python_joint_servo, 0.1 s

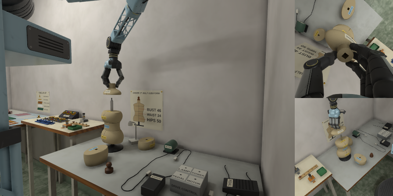R joints 46 64 71 103 -65 66 -54, 723 1 442, 0 4 -100, -18 98 4, 38, tips 0 -29 175, 30 25 177, 0 32 179, -30 17 175. Torso joints 761. Camera -273 -475 415, 97 23 -6, 23 -97 0
arm.servo_j([0.810, 1.126, 1.233, 1.799, -1.143, 1.143, -0.934])
arm.gripper.move(0.038)
arm.move_thumb(0.000, -0.029, 0.175)
arm.move_index(0.030, 0.025, 0.177)
arm.move_middle(0.000, 0.032, 0.179)
arm.move_ring(-0.030, 0.017, 0.175)
torso.move(0.761)

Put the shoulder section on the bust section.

arm.servo_j([0.829, 1.131, 1.227, 1.827, -1.139, 1.124, -0.934])
arm.gripper.move(0.023)
arm.move_thumb(0.000, -0.013, 0.170)
arm.move_index(0.030, 0.015, 0.175)
arm.move_middle(0.000, 0.012, 0.173)
arm.move_ring(-0.030, 0.018, 0.176)
